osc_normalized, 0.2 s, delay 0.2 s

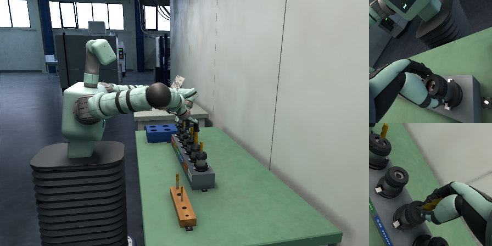R 528 -85 170, 0 0 -100, 94 34 0, 8, tips 13 30 104, 20 52 105, 6 48 105. L 527 205 144, 0 -1 -100, 71 70 0, 44, tips 12 -13 105, 20 -69 105, 5 -70 105. Camera 239 -1313 576, 19 95 -26, 98 -20 1

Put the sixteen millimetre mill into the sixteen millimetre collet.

[0.004, -0.001, -0.001, 0.000, 0.000, 0.000, 1.00, 0.000, 0.000, 0.000, 0.000, 0.000, 0.000, 0.000, 0.000, 0.000, 0.000, 0.000, 0.000, 0.000, 0.000, 0.000, 0.28, 0.000, 0.000, 0.000, 0.000, 0.000, 0.000, 0.000, 0.000, 0.000]
